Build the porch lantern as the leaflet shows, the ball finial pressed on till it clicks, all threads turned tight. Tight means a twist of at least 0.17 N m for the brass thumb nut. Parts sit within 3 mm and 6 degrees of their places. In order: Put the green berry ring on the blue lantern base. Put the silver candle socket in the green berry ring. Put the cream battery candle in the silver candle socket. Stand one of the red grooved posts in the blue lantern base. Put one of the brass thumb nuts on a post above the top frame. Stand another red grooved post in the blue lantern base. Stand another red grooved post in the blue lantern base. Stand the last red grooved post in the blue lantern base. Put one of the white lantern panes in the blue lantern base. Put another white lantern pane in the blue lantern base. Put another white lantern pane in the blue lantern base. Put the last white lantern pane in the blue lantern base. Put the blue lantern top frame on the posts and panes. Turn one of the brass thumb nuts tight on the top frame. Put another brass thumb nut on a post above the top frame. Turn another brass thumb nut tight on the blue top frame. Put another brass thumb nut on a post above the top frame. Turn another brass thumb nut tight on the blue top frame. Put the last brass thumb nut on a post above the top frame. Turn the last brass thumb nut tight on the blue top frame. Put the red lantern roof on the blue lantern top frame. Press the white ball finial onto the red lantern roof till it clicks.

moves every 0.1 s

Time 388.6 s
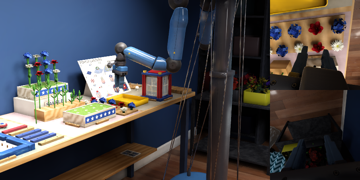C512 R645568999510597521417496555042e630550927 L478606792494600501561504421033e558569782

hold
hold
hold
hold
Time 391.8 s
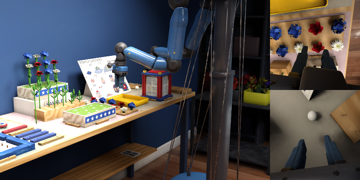C512 R518623945469594486453497588042e595561898 L478606792494600501561504421033e558569782

R454518479495504505500
R464514484496503504500
R476508490498502503500
R488503496
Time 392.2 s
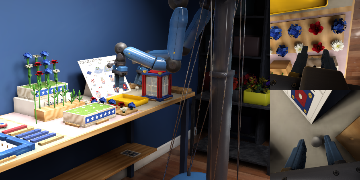C512 R504629938464592483457500590042e587557900 L478606792494600501561504421033e558569782

hold
R500499501
hold
R500501501
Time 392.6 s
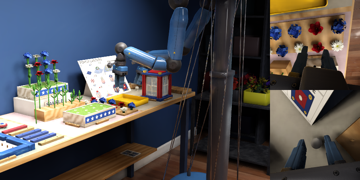C512 R504629938463591483457499590042e586557900 L478606792494600501561504421033e558569782

R500507501499501500500
R500513501
R501517501
R501518500
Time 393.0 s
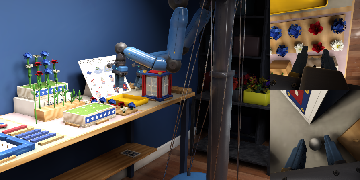C512 R504634938463591482457500590042e585556901 L478606792494600501561504421033e558569782

R500515499
R500510500500500500460
R500506500500500500460
R500503500500500500460
